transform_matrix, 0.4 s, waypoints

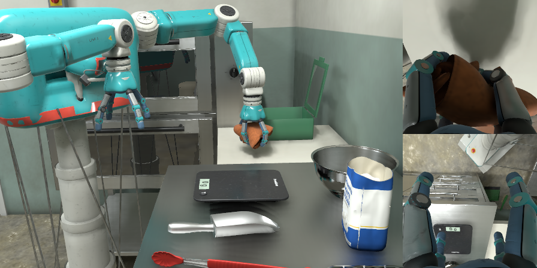R 290 15 220, 0 0 -100, 0 100 0, 126, tips 0 -73 123, 72 0 123, 0 72 123, -72 0 123. L 339 479 56, 0 -1 -100, 9 100 -1, 15, tips 0 14 124, 47 0 125, 0 -15 124, -44 0 123. Base. Camera 1098 -490 460, -69 66 -29, 70 71 -4
right matrix: -1.000 0.000 -0.001 0.290 0.000 1.000 0.000 0.015 0.001 0.000 -1.000 0.220; gripper: 0.126; thumb: 0.000 -0.073 0.123; index: 0.072 0.000 0.123; middle: 0.000 0.072 0.123; ring: -0.072 0.000 0.123
left matrix: -0.996 0.091 0.005 0.339 0.091 0.996 -0.006 0.479 -0.005 -0.006 -1.000 0.056; gripper: 0.015; thumb: 0.000 0.014 0.124; index: 0.047 0.000 0.125; middle: 0.000 -0.015 0.124; ring: -0.044 0.000 0.123
base: 0.000 0.000 0.000

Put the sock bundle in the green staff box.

right matrix: -1.000 0.000 -0.001 0.290 0.000 1.000 0.001 0.015 0.001 0.001 -1.000 0.220
left matrix: -0.995 0.104 0.008 0.330 0.105 0.994 0.013 0.506 -0.006 0.013 -1.000 0.134; gripper: 0.012; thumb: 0.000 0.013 0.123; index: 0.045 0.000 0.124; middle: 0.000 -0.013 0.123
